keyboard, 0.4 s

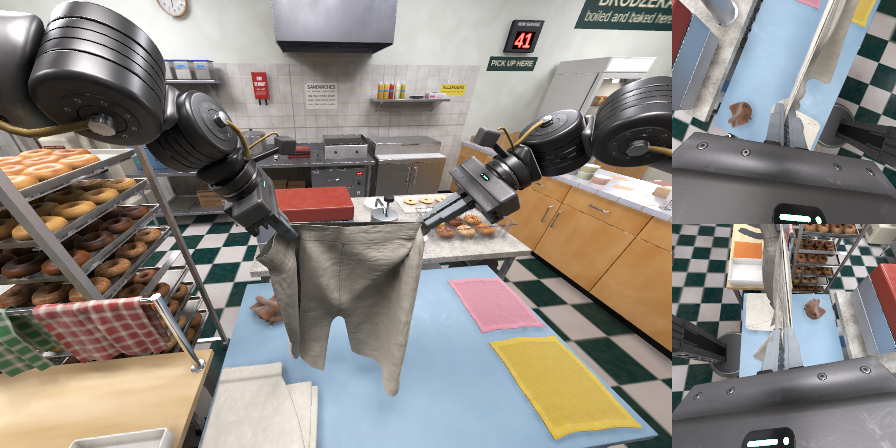R 178 213 362, -75 66 3, -20 -26 95, 4. L -85 228 344, 40 86 31, 31 19 -93, 3. Base. Head -12 32. Camera 1662, 0 52 85, 100 0 0

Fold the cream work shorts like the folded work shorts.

R> a11 f40 k3 q2 j7 x4 L> d7 r37 s1 j6 x3
